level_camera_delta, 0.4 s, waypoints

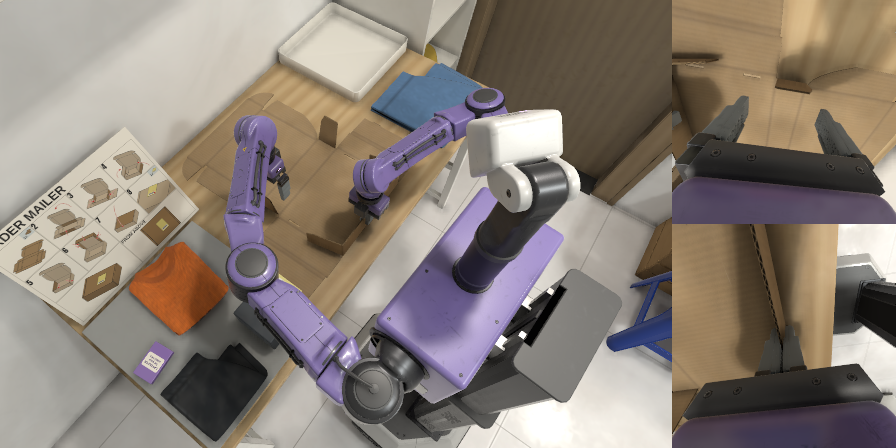R 73 1065 567, 0 100 1, 81 1 -58, 7. L -186 976 621, 0 100 0, -81 1 59, 94. Base. Camera 1867, -1 89 46, 100 1 0

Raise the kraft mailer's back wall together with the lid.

R498510501500501500494 L480574500500500501500
